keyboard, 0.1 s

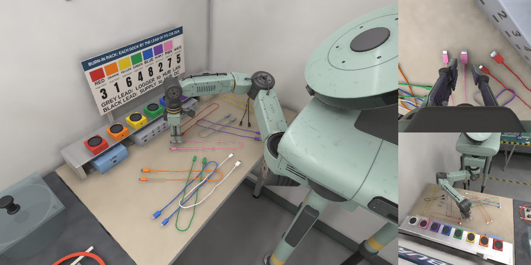R -105 691 740, 0 100 0, 0 0 100, 31. Base. Camera 1582, 0 67 74, 100 1 0

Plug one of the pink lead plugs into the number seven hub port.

> f4
